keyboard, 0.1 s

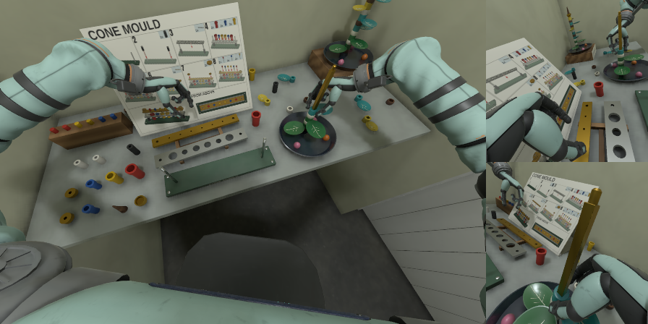R 201 361 362, -40 87 -30, -58 1 81, 15, tips 13 19 105, 13 57 106, 5 38 53. L -174 335 344, 36 91 -22, -52 0 -85, 21, tips 13 -16 105, 13 -62 105, 5 -37 62. Base. Camera 465, -2 89 46, 100 3 0

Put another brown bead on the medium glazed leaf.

R> z7 thumb 0 1 0 middle 0 0 1 L> x1
